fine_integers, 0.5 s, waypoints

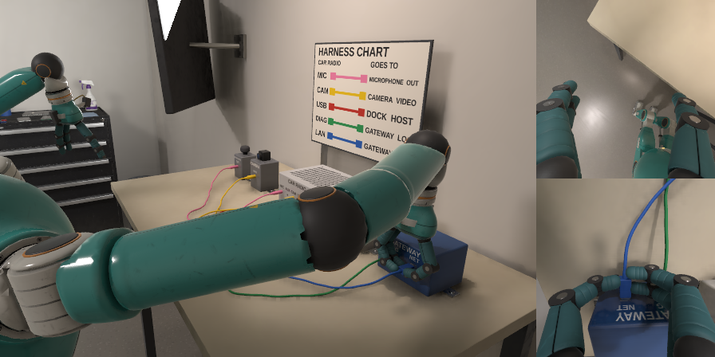R 607 -418 39, -4 5 -100, 19 98 4, 7, tips 0 -14 129, 12 8 130, -12 12 131. L 339 419 165, 24 9 -97, 33 -94 0, 126, tips 0 75 145, 12 -74 147, -12 -74 147. Base. Camera 0 -706 432, 65 69 -31, 73 -68 0
60739,-41776,3938,-2973,-30808,-714,711,0,-1410,12940,1151,826,13003,-1151,1196,13084,33926,41922,16472,-30278,-5193,-3934,12610,0,7514,14545,1152,-7408,14653,-1151,-7409,14653,0,0,0

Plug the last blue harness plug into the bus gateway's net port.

61626,-41966,4093,-2970,-30823,-710,0,0,190,11940,1151,-492,12295,-1151,-254,12284,33992,41905,16459,-30278,-5192,-3925,12610,0,7515,14544,1152,-7409,14653,-1151,-7409,14653,9,-5,1
